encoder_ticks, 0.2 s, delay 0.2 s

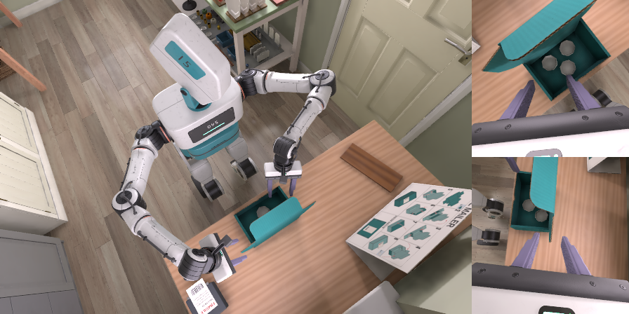R joints 113 30 -101 55 127 -89 -60, 591 -165 1024, 4 42 -90, 100 -6 2, 50. L joints 114 36 -98 105 99 -75 40, 492 90 955, 27 -18 -95, -49 -87 2, 72. Torso joints 260. Base. Camera 682 -133 1954, -39 14 -91, 53 84 -9
3332,2392,904,2677,3494,1038,1370,50,3343,2455,929,3239,3178,1192,2499,72,260,0,0,2048

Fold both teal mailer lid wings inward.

3333,2391,904,2677,3494,1037,1370,50,3334,2553,981,3197,3252,1154,2180,66,260,0,0,2048
